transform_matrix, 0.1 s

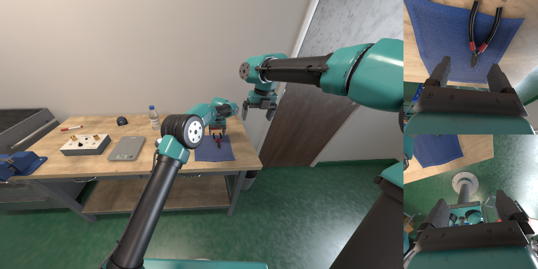R 553 -215 1214, 0 0 -100, 0 -100 0, 94. L 743 -76 977, 0 0 -100, 4 -100 0, 76. Camera 56 2 1512, 78 2 -63, 3 -100 0
right matrix: 1.000 0.000 0.000 0.553 0.000 -1.000 -0.001 -0.215 0.000 0.001 -1.000 1.214; gripper: 0.094
left matrix: 0.999 0.039 -0.005 0.743 0.039 -0.999 0.001 -0.076 -0.005 -0.001 -1.000 0.977; gripper: 0.076

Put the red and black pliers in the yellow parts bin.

right matrix: 1.000 0.000 0.000 0.553 0.000 -1.000 0.000 -0.215 0.000 0.000 -1.000 1.214
left matrix: 0.999 0.038 -0.002 0.746 0.038 -0.999 -0.001 -0.085 -0.002 0.001 -1.000 0.938
